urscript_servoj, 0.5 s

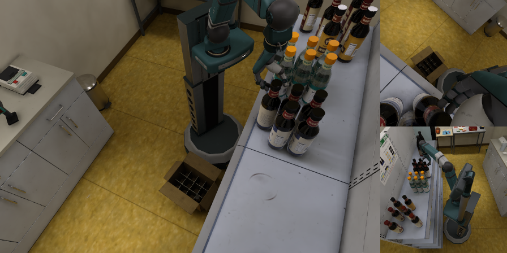R joints 16 19 64 97 135, 569 -135 1488, 53 29 -80, -70 -38 -60, 49, tips 15 14 124, 21 78 126, 4 79 125. Torso joints 849. Base. Camera 900 -599 2104, -49 21 -85, 53 84 -10
servoj([0.2836, 0.3251, 1.1250, 1.6875, 2.3575])
rq_move(124)
set_thumb([0.015, 0.014, 0.124])
set_index([0.021, 0.078, 0.126])
set_middle([0.004, 0.079, 0.125])
set_torso([0.849])
set_base([0.000, 0.000, 0.0000])

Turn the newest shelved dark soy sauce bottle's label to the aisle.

servoj([0.2855, 0.3258, 1.1236, 1.6883, 2.3555])
rq_move(196)
set_thumb([0.016, 0.031, 0.122])
set_index([0.020, 0.064, 0.124])
set_middle([0.004, 0.070, 0.124])
set_base([0.000, 0.000, 0.0001])
